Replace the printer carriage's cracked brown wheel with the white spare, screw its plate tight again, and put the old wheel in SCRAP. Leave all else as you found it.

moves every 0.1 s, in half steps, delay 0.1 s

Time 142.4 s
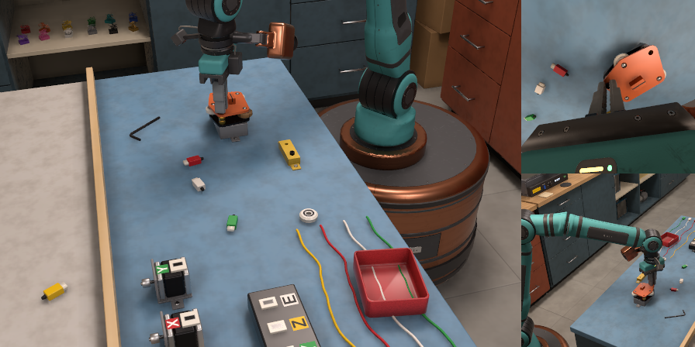C534 R474659537500600499510501599008

R500502504500390500500
R500502504500430500500
R500502504500466500500
hold
hold
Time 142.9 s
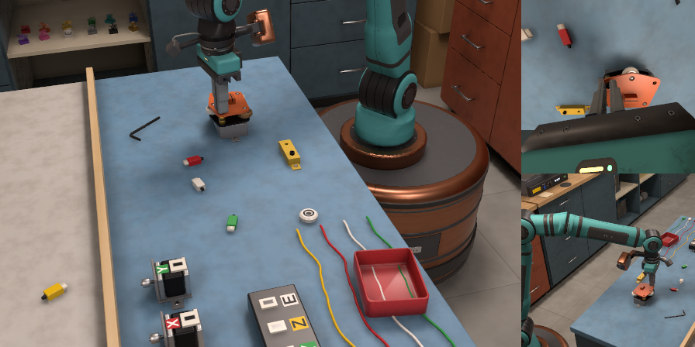C534 R474659537500600499453500588008

hold
R500488504
R500474504502504500500
R502464502500516500500
R506464499500536500500
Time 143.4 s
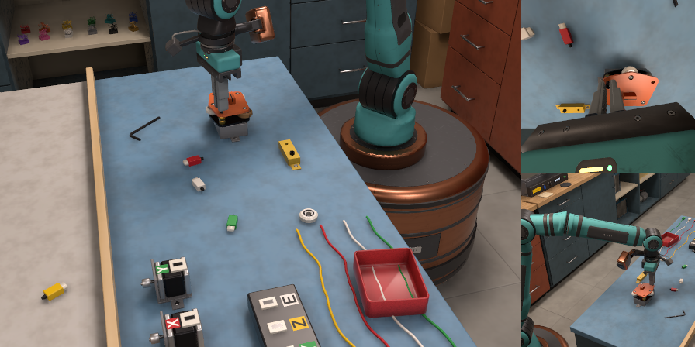C534 R474656538500600500453500589008

R523470491500568500500
R542476483500596500500
R563484474500616500500
R577490470498624498500
R583496467498626498500
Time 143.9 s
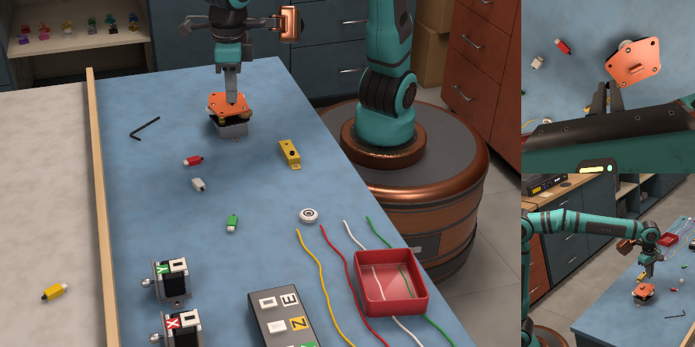C534 R482651534499600501509499600008

R585498467498626498500
R583500467498626498500
R581504468498626500500
R571514471498628500500
R563526476500630500500
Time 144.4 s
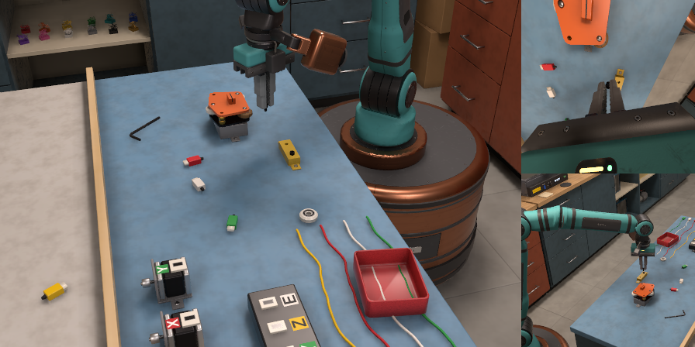C534 R499651527500600500583500555008

R548542482498630498500
R535556488498630500500
R519558494498612500500
R510552499500586500500
R502538502500554500500
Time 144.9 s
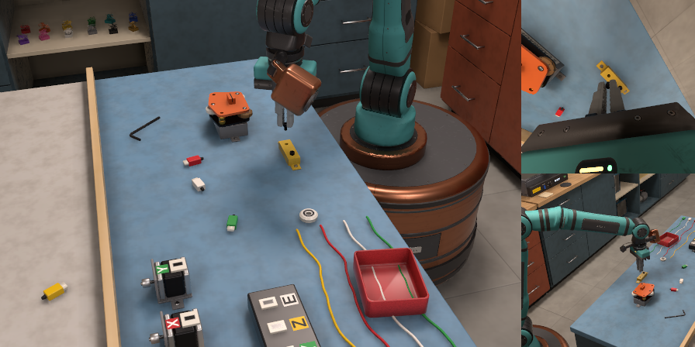C534 R507661524500600500596500471008

R500526502500528500500
R500516502
hold
hold
hold
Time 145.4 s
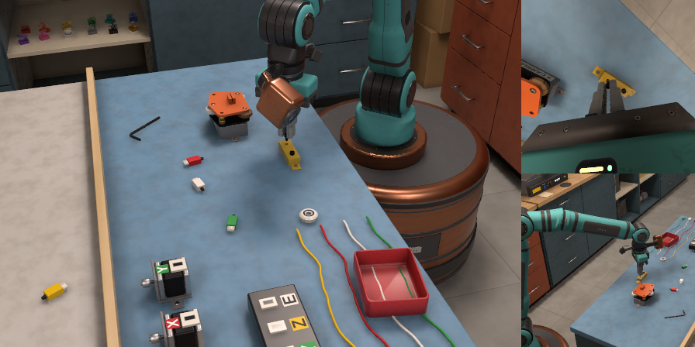C534 R507666524500600500589500455008

hold
R499500504
R500504504
R500510504
R500516504
R498520502
R498520502
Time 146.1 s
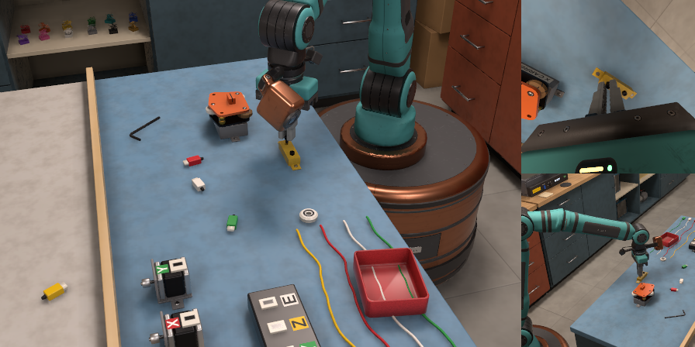C534 R507668524500600500589500455008

hold
hold
R500502504
hold
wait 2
R500498502500500500510
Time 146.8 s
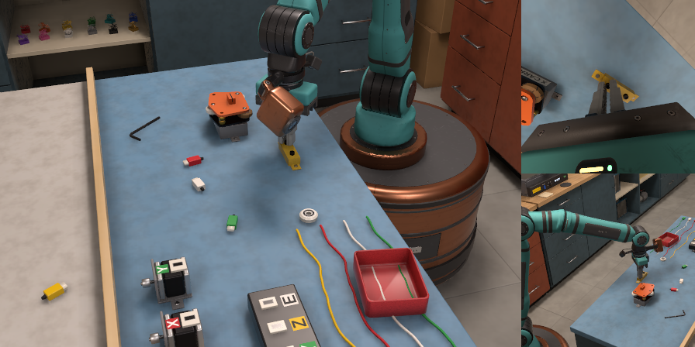C534 R507670524500600500589500455008

hold
hold
hold
R498494502
R498482502
R500472502498502502500
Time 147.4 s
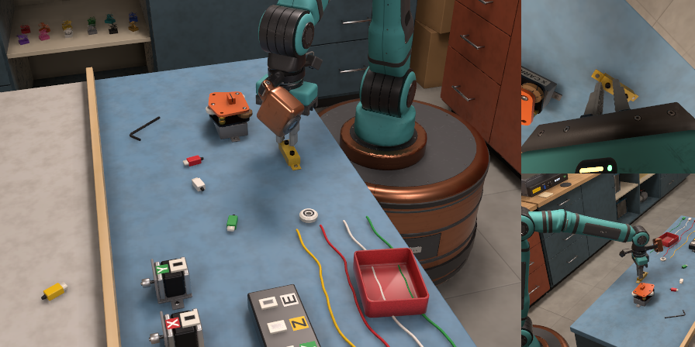C534 R507670524500600500589500455018

R500466502499508504500
R499454504497516508500
R493438507496526513500
R480428521490538519500
R459430539487550524500
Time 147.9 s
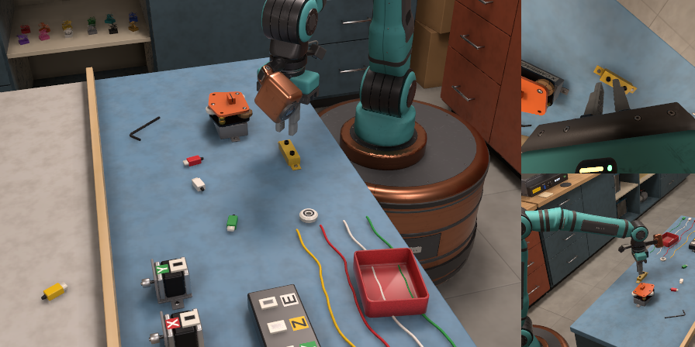C534 R507662524496600499585503448018

R437444560483558528500
R417466575483558528500
R406484584481556527524
R402494589479554525500
R406502586477550525500
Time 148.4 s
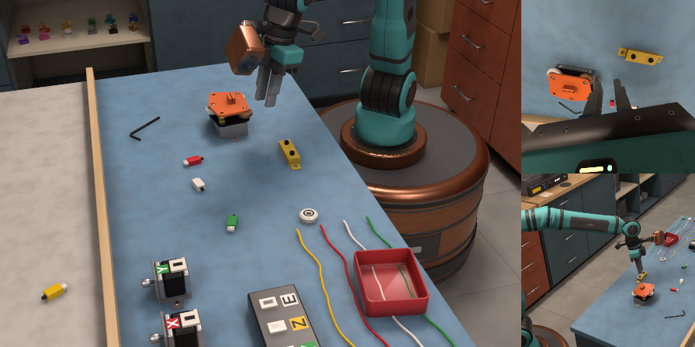C534 R494652535478597493559508420032

R415506579479546523500
R435514561480538519500
R460522537486528514500
R480528521491516509500
R493532509497508504500
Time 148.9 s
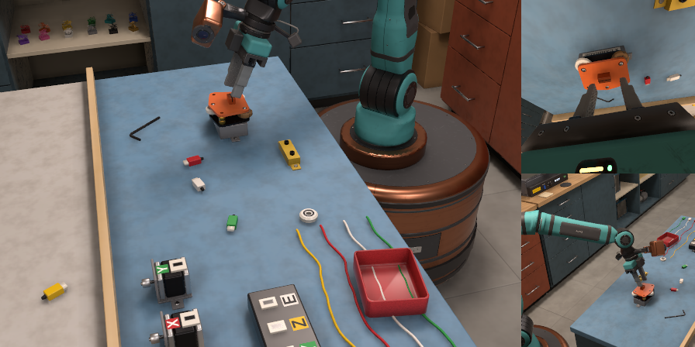C534 R479654549462592488531501405042

R497528504
R498518502
hold
hold
hold
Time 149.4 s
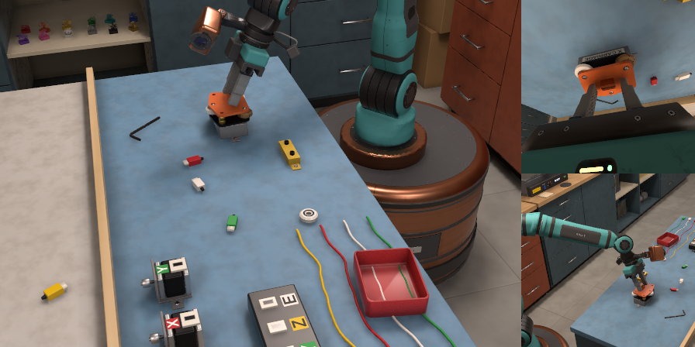C534 R478659549460591488527500404042

R500500504500500500460
R500500504500500500460
R500500504500500500470
hold
R500496502
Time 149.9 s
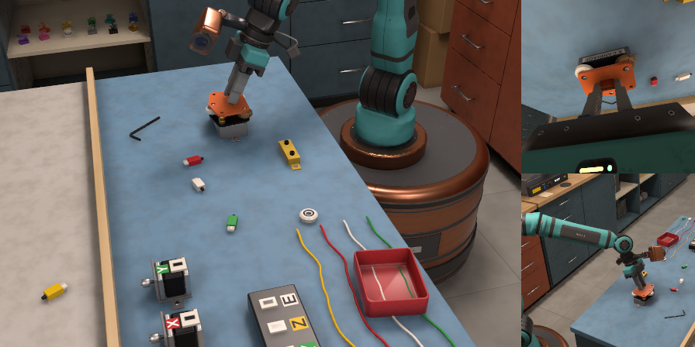C534 R478659549460591488528500404023

R500484502
R500472504
R501466508
R506470515
R523482539
R543492569
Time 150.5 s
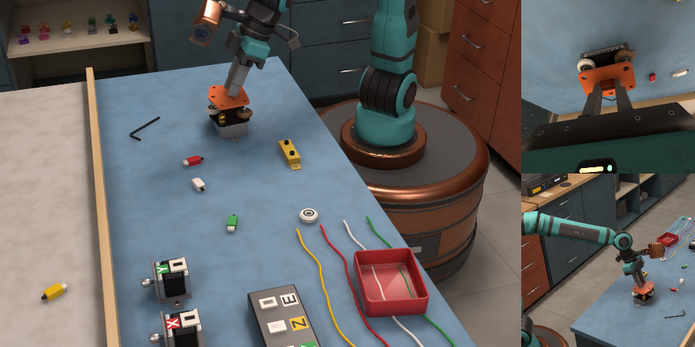C534 R478654550460591489527500404023

R562498595500500498500
R570504610
R570518610
R565534603500500496500
R548560577
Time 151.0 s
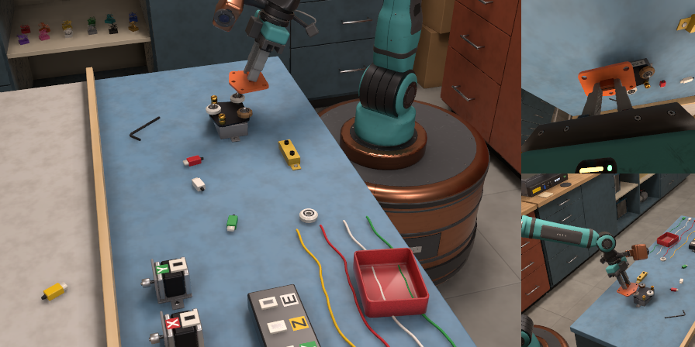C534 R489654567460591488528500404023

R530578549
R513576523
R505562509
R503544506
R500534504
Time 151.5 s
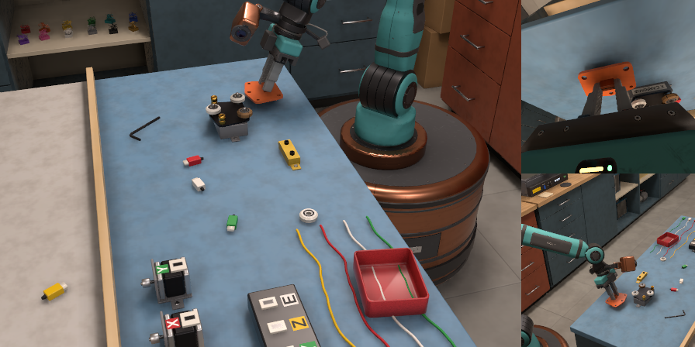C534 R496667577461591488528499404023

R500522504
hold
hold
hold
R500500502500500498519
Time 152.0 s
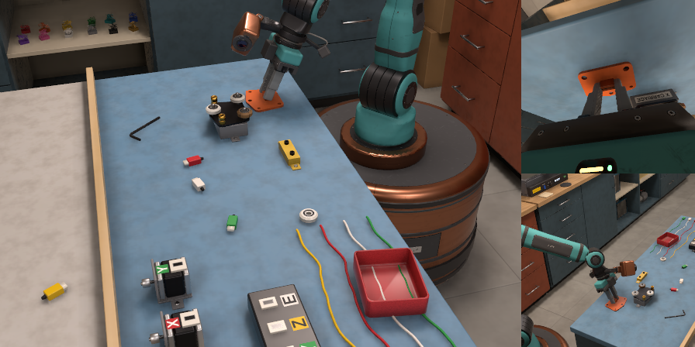C534 R496672578461592488528499404023

hold
hold
hold
R498492502
R498478502
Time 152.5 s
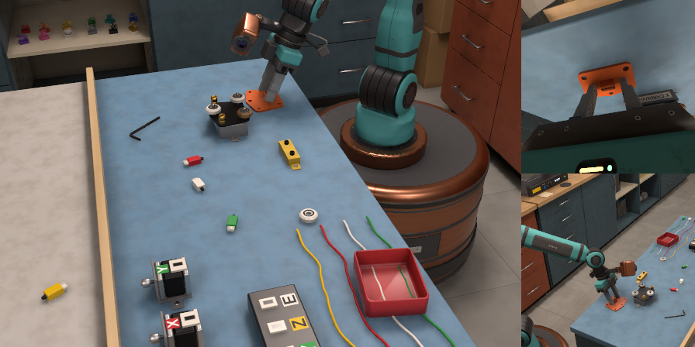C534 R496672578462592488528499404042

R498466502500498500500
R500460502500494500500
R497450494500484500500
R492436481500472500500
R482432454500460500500
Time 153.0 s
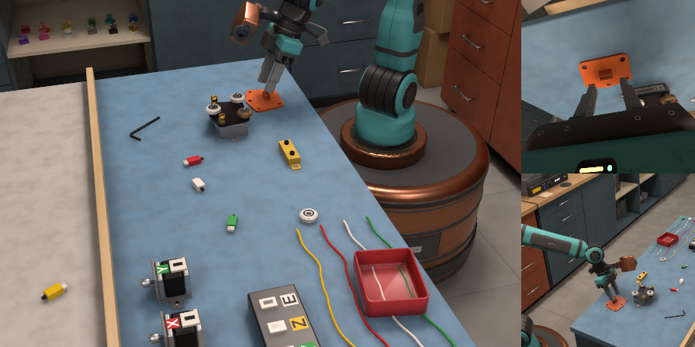C534 R496665577463592487533500405042

R472446421498452500500
R464466388498448500503
R458484370496446502500
R457496368497448504500
R461506380495452505500
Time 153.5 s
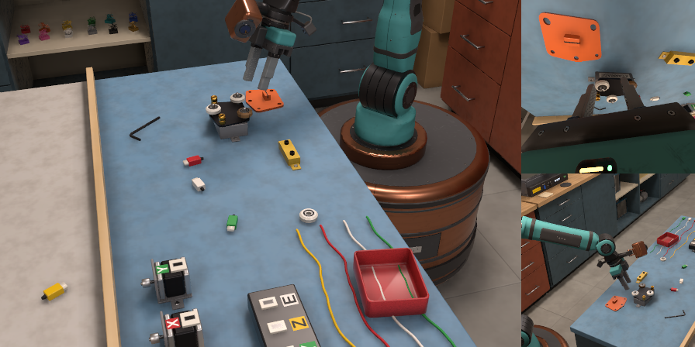C534 R490656557469592475562500422045

R470516407495460505500
R481526442497470504500
R491532475496480502500
R497534492
R500530500
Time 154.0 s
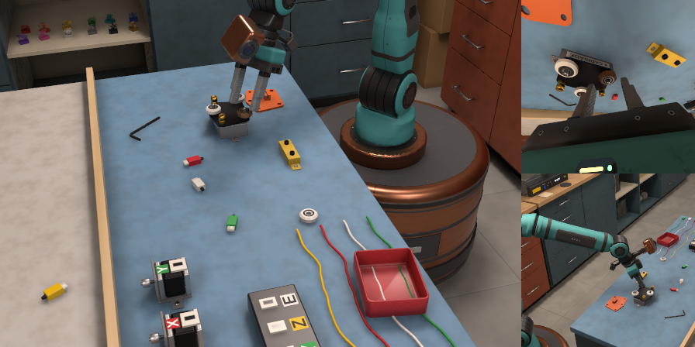C534 R485660542474590466579500439045

hold
hold
hold
hold
R498500502500500500460
R498500502500500500460
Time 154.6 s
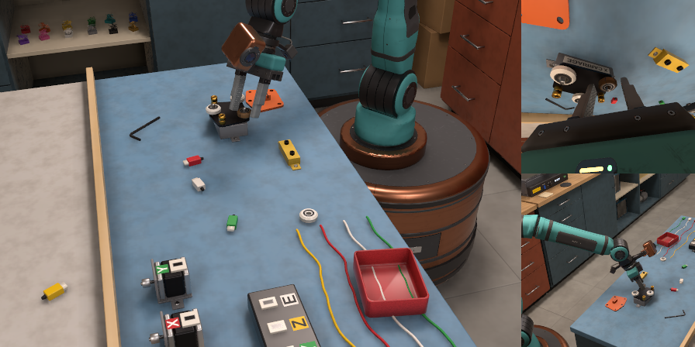C534 R485663542474590465580500440045

R498500502500500500461
hold
R500492504
R500478504
R500464502
R498456502
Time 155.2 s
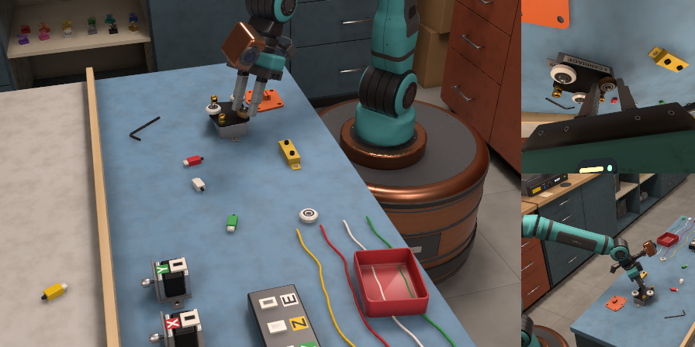C534 R485663542474590465580500440031

R500456500
R505464495500498500500
R519474473500494500500
R539488443500490500500
R558498412500488500500
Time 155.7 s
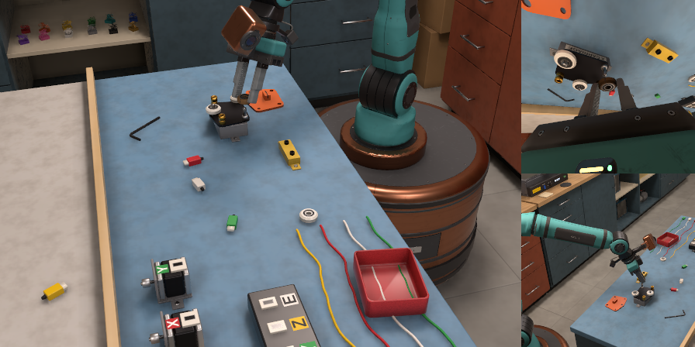C534 R486655541474590465580500441031

R571502392500486500500
R578502381500484498500
R582502379500482498500
R581502377498482498500
R581502377498482498500
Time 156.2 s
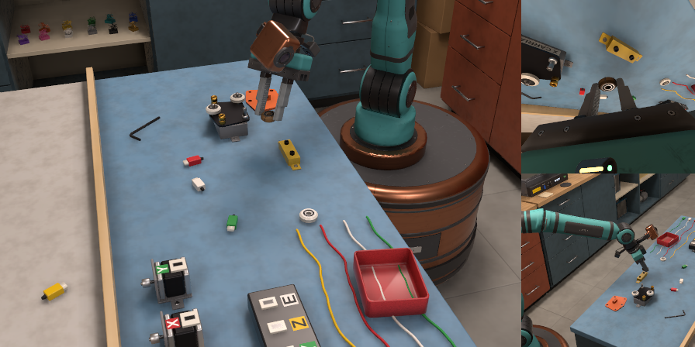C534 R500655520478590464586501449031

R582510379498482498500
R578520381498482500500
R566542401498482500500
R548568430498482500500
R529578460498484498500
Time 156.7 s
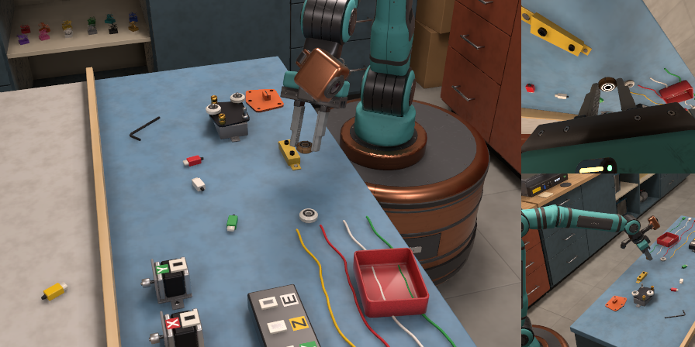C534 R516658495482590461592501460031

R514570482498488498500
R505554495
R500540502
R498528502
R498516502
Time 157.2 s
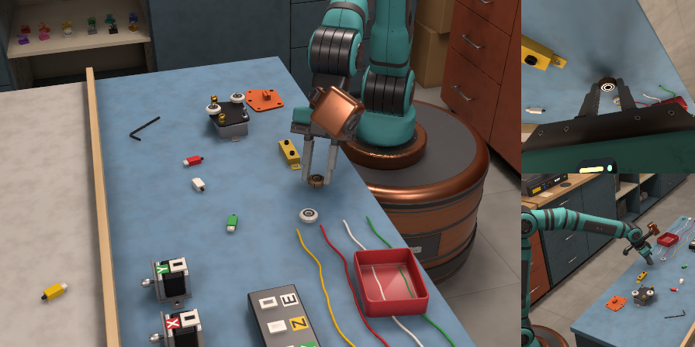C534 R520671490486590459594500467031

hold
hold
hold
R500498502500500500515
hold
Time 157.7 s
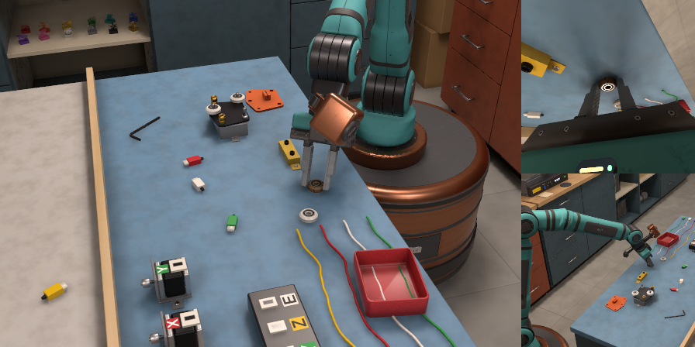C534 R520673490486590459594500467031

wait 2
R500496504
R500486504
R500472502
R498464502
R498464498
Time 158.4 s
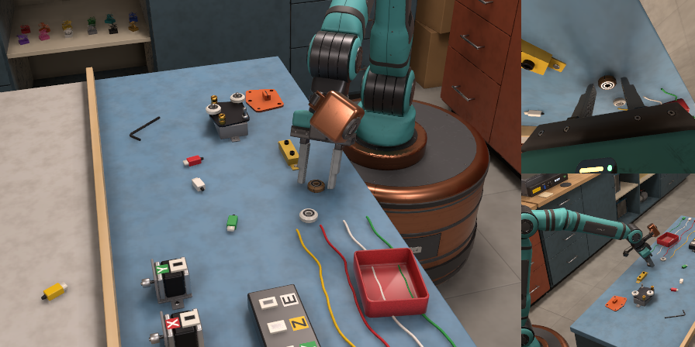C534 R520672490486590459594500467046

R496462484
R491460463498498500500
R485468431
R480482406498498500503
R479500400
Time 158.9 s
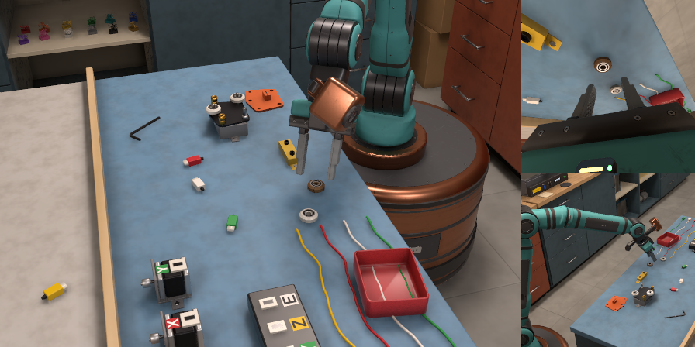C534 R519664485486590459595500468046

R481514414
R487522443498498502500
R493522473
R497516490
hold
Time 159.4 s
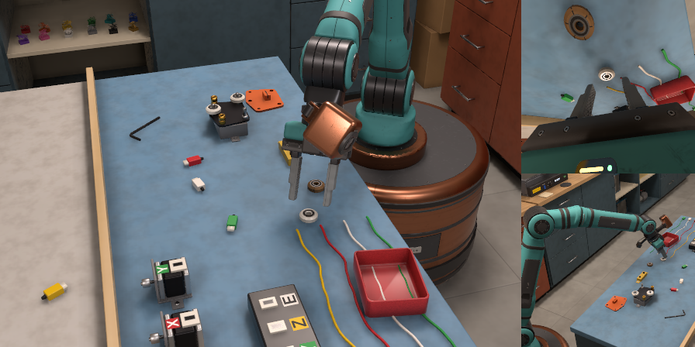C534 R516667468486590458595500469049

hold
hold
hold
R500510502
R498520502
R498530500
